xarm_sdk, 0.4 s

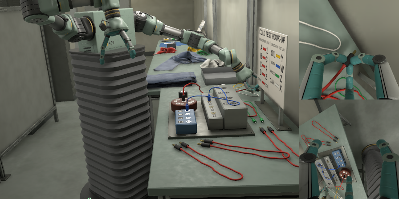R 475 -289 367, 25 -4 -97, -95 17 -26, 142, tips 0 -82 147, 71 41 147, -71 41 147. L 638 514 51, 47 35 -81, 65 48 59, 12, tips 0 12 130, 14 -7 132, -13 -6 132. Base. Camera 1413 -1086 561, -68 67 -29, 72 69 -8
right.set_servo_cartesian([474.9, -289.3, 367.3, -165.0, 0.2, -100.1])
right.set_gripper_position(850)
right.move_thumb(0.0, -81.9, 146.7)
right.move_index(70.8, 40.8, 146.7)
right.move_middle(-70.8, 40.8, 146.7)
left.set_servo_cartesian([638.1, 513.6, 50.9, 143.9, -0.3, 126.3])
left.set_gripper_position(69)
left.move_thumb(0.0, 12.0, 129.7)
left.move_index(14.1, -6.6, 132.3)
left.move_middle(-12.6, -5.6, 132.3)
base.move(0.0, 0.0, 0.0)

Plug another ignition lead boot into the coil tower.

right.set_servo_cartesian([474.9, -289.2, 367.3, -165.0, 0.1, -100.1])
right.move_thumb(0.0, -81.8, 146.7)
right.move_index(70.7, 40.7, 146.8)
right.move_middle(-70.7, 40.7, 146.8)
left.set_servo_cartesian([619.5, 491.2, 94.2, 151.4, 3.2, 128.3])
left.set_gripper_position(0)
left.move_thumb(0.0, 8.8, 128.6)
left.move_index(-0.9, -2.6, 122.3)
left.move_middle(2.4, -1.6, 121.3)
